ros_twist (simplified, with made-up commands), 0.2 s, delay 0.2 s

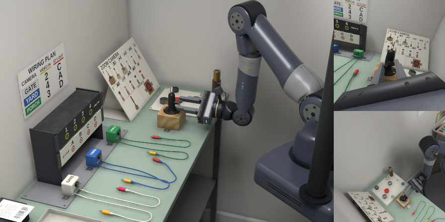R 533 159 86, 83 56 0, 49 -72 49, 30. Camera -671 1115 912, 70 -52 -49, -60 -80 0

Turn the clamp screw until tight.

twist: {linear: {x: 0.000, y: 0.000, z: 0.000}, angular: {x: 1.71, y: 1.19, z: -0.02}}
gripper: {position: 0.025}
